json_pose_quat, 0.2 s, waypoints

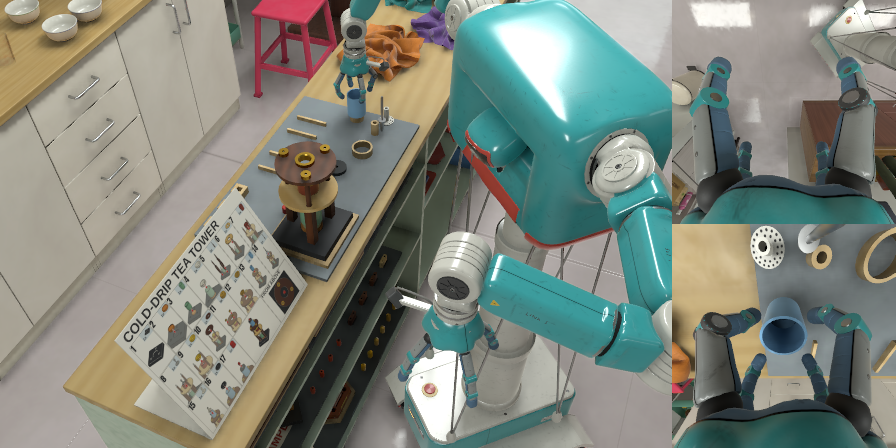R 161 -655 909, 0 0 -100, 100 1 0, 68, tips 0 -41 123, 41 0 123, 0 41 123, -41 0 123. L 405 398 1213, 0 0 -100, 0 -100 0, 126, tips 0 73 123, 73 0 123, 0 -73 123, -73 0 123. Base. Camera 710 884 2118, -20 -65 -73, -94 34 -5
{"right": {"position": [0.161, -0.655, 0.909], "rotation": [0.001, -0.705, -0.709, -0.001], "gripper": 0.068, "thumb": [0.000, -0.041, 0.123], "index": [0.041, 0.000, 0.123], "middle": [0.000, 0.041, 0.123], "ring": [-0.041, 0.000, 0.123]}, "left": {"position": [0.405, 0.398, 1.213], "rotation": [0.001, -1.000, -0.001, 0.002], "gripper": 0.126, "thumb": [0.000, 0.073, 0.123], "index": [0.073, 0.000, 0.123], "middle": [0.000, -0.073, 0.123], "ring": [-0.073, 0.000, 0.123]}, "base": [0.000, 0.000, 0.000]}

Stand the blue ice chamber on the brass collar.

{"right": {"position": [0.161, -0.654, 0.895]}}
